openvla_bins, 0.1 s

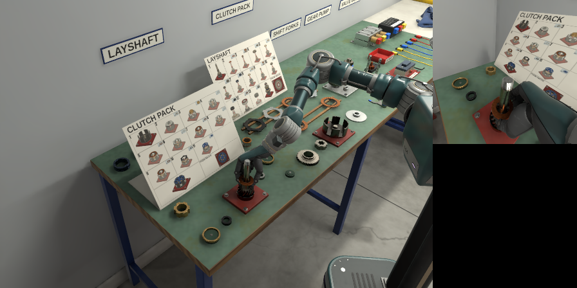R 100 130 1223, -12 98 18, -96 -16 21, 13, tips 16 27 123, 16 65 124, 6 45 63, -10 43 56, -22 42 51. Base. Camera 930, -1 -78 -62

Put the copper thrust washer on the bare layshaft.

128 128 128 128 128 128 0 128 124 129 127 132 129 128 128 128 128 128 128 128 128 128 128 128 128
